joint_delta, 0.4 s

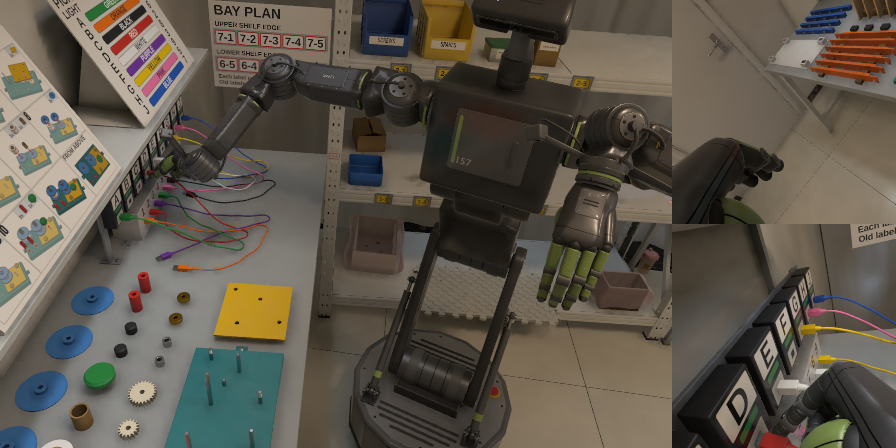R joints 55 90 -86 81 -145 86 6, 263 -793 131, 27 -74 -61, -93 -37 4, 1, tips 16 36 125, 16 59 127, 7 44 69, -10 41 62, -22 40 56. L joints 103 48 -70 115 76 -98 63, 460 178 373, 0 0 -100, -100 0 0, 96, tips 15 12 123, 21 -106 124, 4 -106 125, -13 -107 122, -28 -104 102. Torso joints 457. Base. Camera 1153 124 889, -73 -32 -60, -44 90 6

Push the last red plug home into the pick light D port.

R498503499500499492501505t500496500i499503500m500500500r500499500l500500500 B500500500
